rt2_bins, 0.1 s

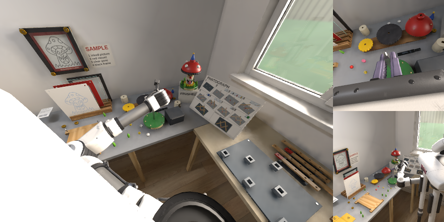R 681 423 991, 48 66 -58, 80 -60 -1, 10. Base. Head 32 43. Camera 243 45 1416, 62 38 -68, 52 -85 0

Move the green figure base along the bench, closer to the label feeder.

0 128 128 124 128 128 128 255 128 128 128 128 128
